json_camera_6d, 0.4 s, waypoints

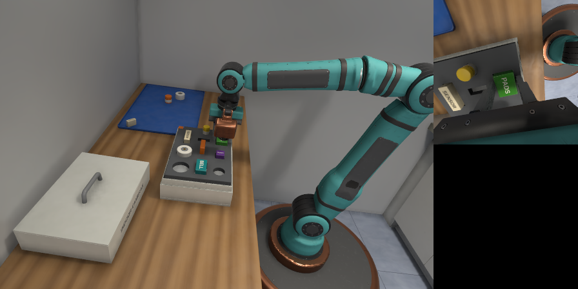R 20 -24 970, -12 82 56, 99 12 3, 45. Base. Camera 1442, 12 -82 -55
{"arm": {"position": [0.020, -0.024, 0.970], "rotation": [0.041, -0.556, 0.830, 0.992, 0.121, 0.032], "gripper": 0.045}, "base": [0.000, 0.000, 0.000]}

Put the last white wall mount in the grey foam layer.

{"arm": {"position": [0.018, -0.048, 0.960], "rotation": [0.043, -0.554, 0.831, 0.992, 0.122, 0.030], "gripper": 0.045}, "base": [0.000, 0.000, 0.000]}
